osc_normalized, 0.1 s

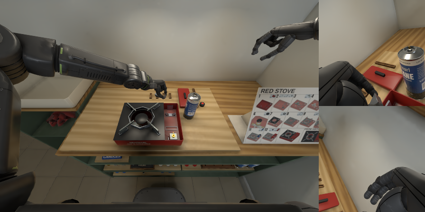R 522 -362 407, 26 17 -95, 81 51 31, 20, tips 13 23 104, 20 56 106, 5 56 105, -8 34 56, -18 33 50. L 532 -27 201, -10 -38 -92, -85 51 -11, 5, tips 13 -27 104, 14 -50 105, 6 -38 53, -8 -36 47, -18 -35 43. Base. Head 0 48. Camera 132 -4 566, 67 0 -74, 0 -100 0

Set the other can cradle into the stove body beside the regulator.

[0.002, 0.007, 0.001, 0.000, 0.000, 0.000, 0.52, 0.000, 0.000, 0.000, 0.000, 0.000, 0.000, 0.000, 0.000, 0.000, 0.000, 0.000, 0.000, 0.000, 0.000, 0.000, -0.099, -0.087, -0.003, 0.080, 0.004, 0.089, 1.00, 0.000, 0.000, 0.000, 0.000, 0.000, 0.000, 0.000, 0.000, 0.000, 0.000, 0.000, 0.000, 0.000, 0.000, 0.000, 0.000, 0.000, 0.000, 0.000, 0.000]
